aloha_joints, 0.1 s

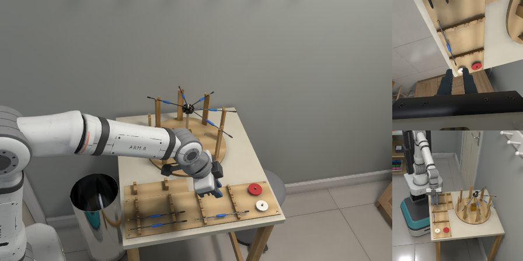R joints 4 9 110 -9 33 31, 604 -56 134, 46 -12 -88, 45 89 11, 20. Torso joints 285. Camera 235 -482 880, 40 61 -69, 87 -50 6
[0.066, 0.162, 1.920, -0.161, 0.579, 0.541, 0.18, 0.285]

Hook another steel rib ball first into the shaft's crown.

[0.088, 0.206, 2.010, -0.205, 0.439, 0.459, 0.18, 0.285]
